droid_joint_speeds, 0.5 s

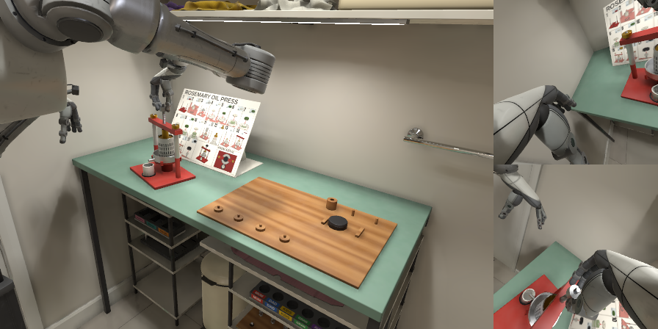R joints 62 37 -62 108 72 -61 0, 592 30 1106, 0 -1 -100, 20 98 -1, 24, tips 15 30 134, 25 70 135, 7 71 134, -11 44 65. L joints -7 14 -36 144 -30 -114 55, 370 237 1032, 0 0 -100, -82 -57 0, 104, tips 9 10 133, 25 -112 135, 6 -113 135, -11 -113 131. Torso joints 906. Base. Camera -316 -718 1370, 84 38 -38, 43 -90 3

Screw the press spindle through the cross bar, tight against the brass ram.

[-0.16, -0.06, -0.02, 0.23, -0.88, -0.21, 1.22, 0.96, 0.004, 0.045, -0.014, -0.002, -0.018, -0.004, -0.002, -0.019, -0.005, 0.000, 0.000, -0.001, 0.00, 0.00, 0.00, 0.00, 0.00, 0.00, 0.00, 0.00, 0.000, 0.000, 0.000, 0.000, 0.000, 0.000, 0.000, 0.000, 0.000, 0.000, 0.000, 0.000, -0.001, 0.000, 0.000, 0.000]
